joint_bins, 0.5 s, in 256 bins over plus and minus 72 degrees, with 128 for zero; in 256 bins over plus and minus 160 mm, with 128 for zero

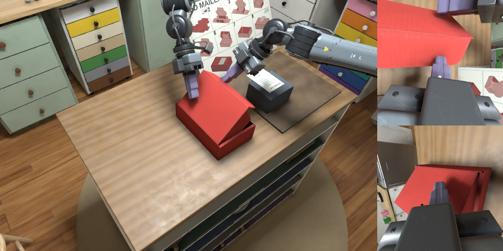R joints 66 31 -97 77 -29 6 126, 571 -31 139, 21 64 -74, 17 -77 -62, 0. L joints 21 26 -58 110 -20 -63 81, 447 -13 154, 55 -31 -78, -18 -95 25, 0. Torso joints 776. Base. Camera 972 489 787, -37 -51 -78, -81 59 0

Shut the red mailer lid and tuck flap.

127 127 128 128 128 127 128 0 131 127 127 123 127 132 129 1 127 128 128 128
